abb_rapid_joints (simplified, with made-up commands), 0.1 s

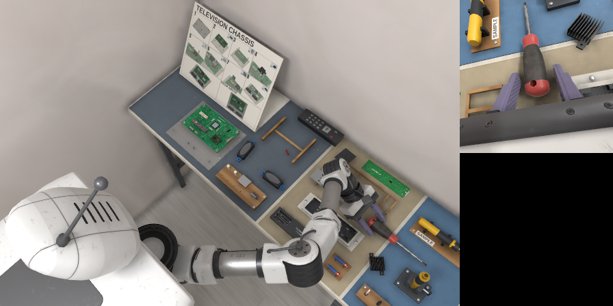R joints 55 104 -117 89 -117 93 126, 776 -324 17, -1 -77 -64, -100 1 1, 52. Torso joints 537. Base. Camera 245 -395 1282, 28 41 -87, 70 -71 -10
MoveAbsJ [54.9,103.8,-116.6,88.7,-117.2,92.7,126.3], v10, fine, tool0;
g_MoveTo 51.9;
Set_torso [537.0];
Set_base [0.0,0.0,0.0];

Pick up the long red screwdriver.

MoveAbsJ [54.9,103.8,-116.6,88.8,-117.1,92.7,126.3], v10, fine, tool0;
g_MoveTo 11.9;
